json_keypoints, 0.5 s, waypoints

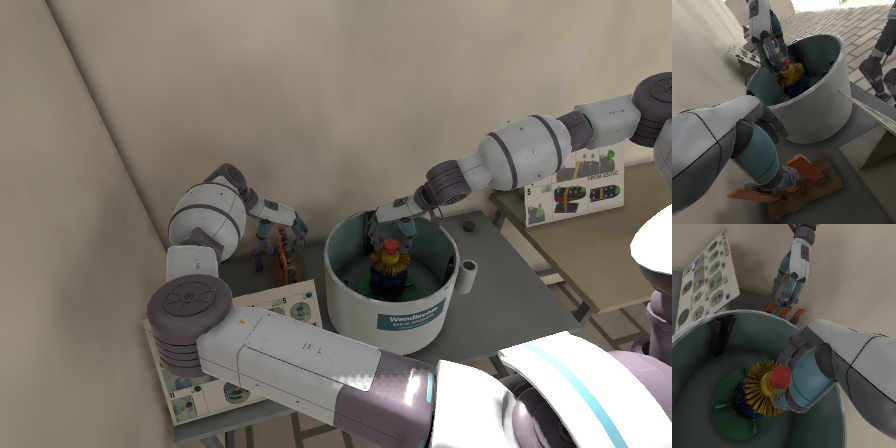R 653 151 286, 2 -2 -100, 64 77 -1, 48, tips 22 24 153, 34 92 155, 9 92 154. L 757 437 261, -1 0 -100, 2 100 0, 58, tips 22 -19 153, 33 -97 155, 9 -97 154. Base. Camera -14 474 1021, 72 -18 -67, -27 -96 -3
{"right": {"points": [651.0, 153.7, 405.9, 631.2, 124.9, 286.2, 674.6, 177.1, 285.7], "thumb": [21.6, 23.9, 153.2], "index": [34.2, 92.0, 154.8], "middle": [8.8, 92.1, 154.5]}, "left": {"points": [758.0, 436.0, 380.9, 757.6, 475.5, 261.1, 756.1, 397.5, 260.8], "thumb": [21.7, -19.0, 153.2], "index": [33.2, -97.3, 154.7], "middle": [9.0, -97.5, 154.5]}, "base": [0.0, 0.0, 0.000]}

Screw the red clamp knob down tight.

{"right": {"points": [651.7, 153.5, 405.2, 648.9, 117.8, 285.7, 657.5, 185.5, 284.8], "thumb": [21.6, 24.0, 153.2], "index": [33.4, 92.5, 154.8], "middle": [8.9, 92.5, 155.0]}, "left": {"points": [758.0, 435.8, 381.2, 757.5, 475.4, 261.4, 756.1, 397.4, 261.0], "thumb": [21.7, -18.7, 153.2], "middle": [9.0, -97.2, 154.4]}, "base": [0.1, -0.1, 0.000]}
